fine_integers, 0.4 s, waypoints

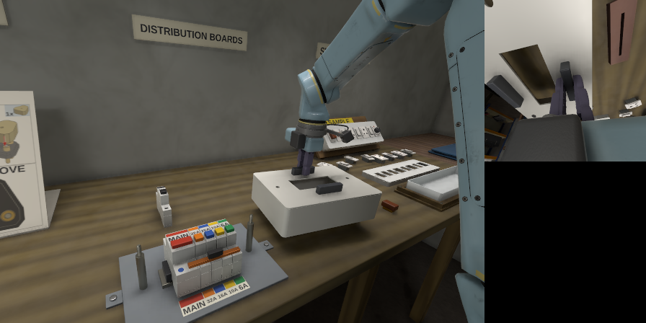R 495 -170 118, 1 0 -100, 99 -15 1, 12. Camera 106 238 333, 81 -48 -35, -49 -87 6
49539,-16994,11815,23810,20406,40,1166

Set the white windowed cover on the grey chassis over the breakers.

48680,-10417,19875,23810,20434,9,85
